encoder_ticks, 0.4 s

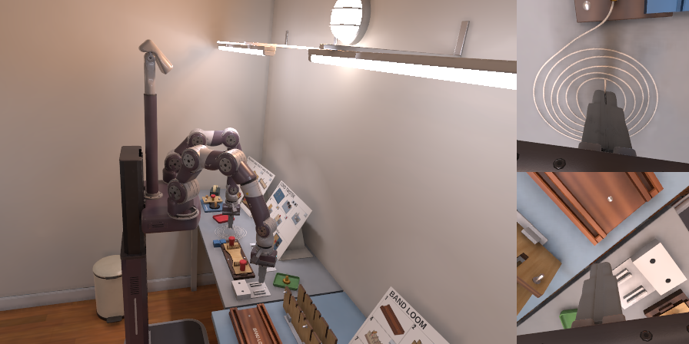R joints 45 24 48 79 0 29 -106, 336 -465 142, 0 0 -100, -87 49 0, 0. L joints -9 42 30 109 5 -2 80, 351 143 58, 0 0 -100, -97 24 0, 0. Torso joints 819. Base. Camera -86 -1591 992, 30 90 -32, 95 -29 7
2562,2316,2592,2949,2052,2379,843,0,1945,2529,2395,3292,2109,2025,2959,0,819,0,0,2048

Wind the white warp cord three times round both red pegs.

2562,2327,2596,2944,2052,2371,842,0,1788,2680,2132,3377,2160,2054,3180,0,825,0,0,2048
